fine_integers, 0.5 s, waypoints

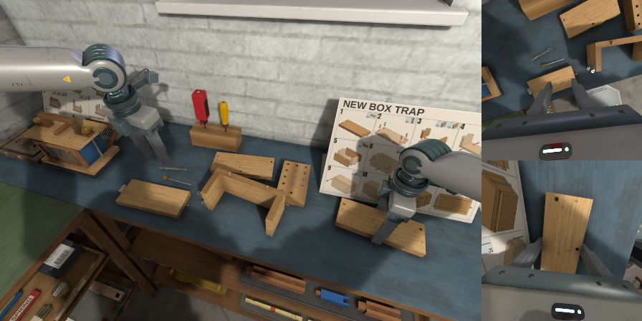R 673 -307 17, 0 0 -100, -99 16 0, 93. L 603 317 196, 12 -2 -99, -18 -98 0, 50. Base. Camera 226 -61 636, 67 24 -70, 30 -95 -4
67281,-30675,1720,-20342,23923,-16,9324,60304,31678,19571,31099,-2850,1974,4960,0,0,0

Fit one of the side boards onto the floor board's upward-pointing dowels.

66478,-28155,7126,-22636,21627,-101,8318,60280,31683,19592,31090,-2849,1981,4960,1,-1,3
